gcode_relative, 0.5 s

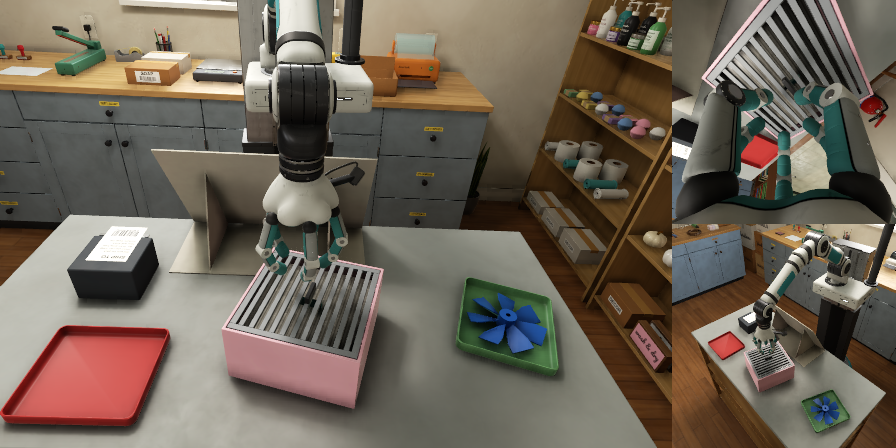R 715 -3 191, 0 -1 -100, 90 -43 0, 52, tips 0 -34 146, 32 -11 147, 20 27 146, -20 27 146, -32 -11 146. Base. Camera 1216 -32 599, -82 13 -56, 13 99 5

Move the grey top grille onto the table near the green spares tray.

G91 G1 X1.3 Y3.3 Z-10.3 A0.1 B-0.1 C2.6 S52.2
